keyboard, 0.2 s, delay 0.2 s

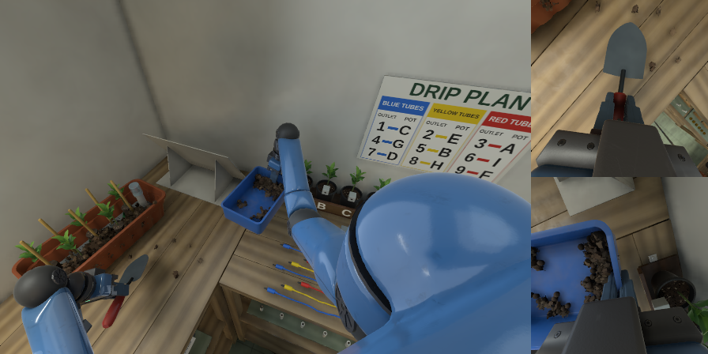R 36 642 675, -17 98 7, 51 3 86, 8. L -410 675 250, 13 95 30, 96 -19 19, 21. Base. Camera 804, 0 68 73, 100 0 0

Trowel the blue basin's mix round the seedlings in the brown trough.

R> x8 L> d4 f7 s25 i3 e8 j1 x21
